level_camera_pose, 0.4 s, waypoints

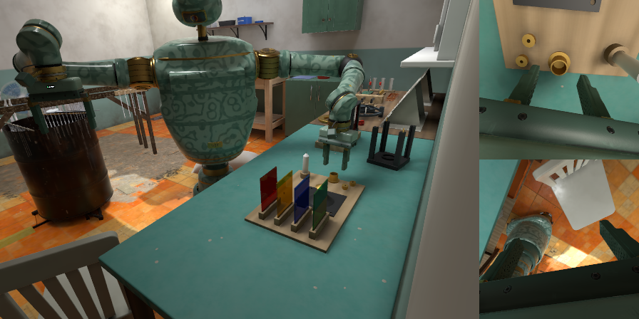R -465 184 687, 0 100 0, -98 0 -17, 110. L 299 401 823, 0 100 0, -70 0 71, 55. Base. Camera 477, -2 41 91, 100 6 0
R384546422500600500402500483110 L575600456500600500430500571055 B500500500

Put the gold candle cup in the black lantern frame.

L575610456500600500430500571055
